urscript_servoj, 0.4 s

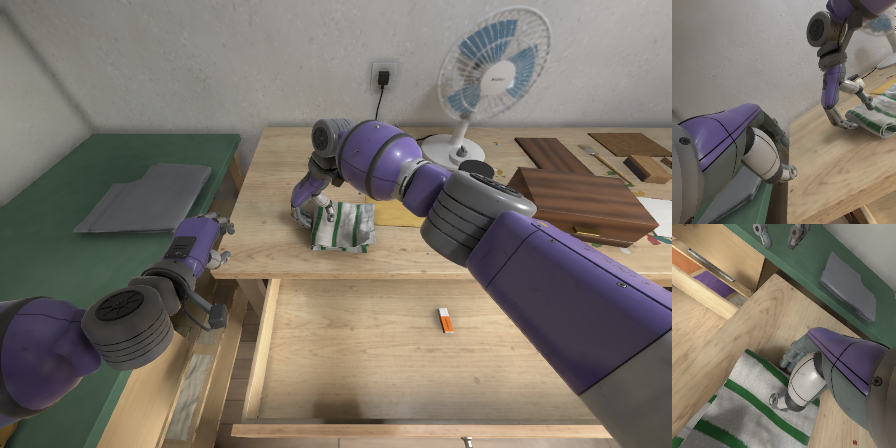R joints 90 -1 -71 42 77 -74 -52, 566 44 184, -1 -30 -95, 2 95 -30, 44, tips 15 18 124, 21 76 125, 4 76 125, -13 77 121. L joints 46 72 -65 140 -24 -65 92, 439 214 258, 56 0 -83, -83 0 -56, 31, tips 15 -23 125, 21 -70 125, 4 -70 125, -12 -71 121. Torso joints 473. Base. Head 0 49. Camera 144 0 652, 66 0 -75, 0 -100 0
servoj([1.5667, -0.0128, -1.2330, 0.7280, 1.3506, -1.2977, -0.8992]) # right
rq_move(139) # right
set_thumb([0.015, 0.018, 0.124]) # right
set_index([0.021, 0.076, 0.125]) # right
set_middle([0.004, 0.076, 0.125]) # right
set_ring([-0.013, 0.077, 0.121]) # right
servoj([0.8070, 1.2495, -1.1325, 2.4394, -0.4123, -1.1399, 1.6074]) # left
rq_move(172) # left
set_thumb([0.015, -0.023, 0.125]) # left
set_index([0.021, -0.070, 0.125]) # left
set_middle([0.004, -0.070, 0.125]) # left
set_ring([-0.012, -0.071, 0.121]) # left
set_torso([0.473])
set_base([0.000, 0.000, 0.0000])
set_head([0.0007, 0.8514])

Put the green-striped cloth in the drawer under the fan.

servoj([1.5558, -0.0163, -1.2325, 0.7186, 1.3470, -1.2833, -0.9138]) # right
rq_move(140) # right
set_thumb([0.015, 0.017, 0.124]) # right
set_index([0.021, 0.077, 0.125]) # right
servoj([0.8067, 1.2503, -1.1324, 2.4391, -0.4126, -1.1389, 1.6083]) # left
rq_move(171) # left
set_index([0.021, -0.069, 0.125]) # left
set_base([0.000, 0.000, -0.0001])
